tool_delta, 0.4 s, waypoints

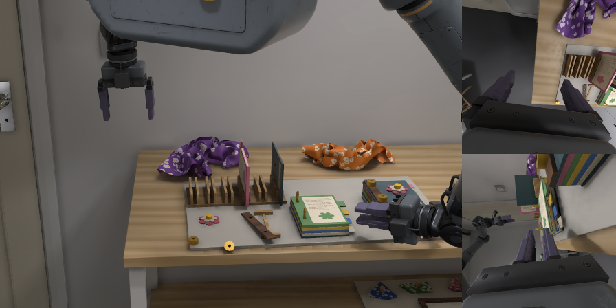R 291 660 1291, -82 16 55, 21 98 3, 19. L -235 505 1491, 5 100 5, 100 -5 -1, 94. Base. Camera 731, 0 38 93, 100 -1 0

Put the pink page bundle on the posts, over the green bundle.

R502487492500500500500 L500500500
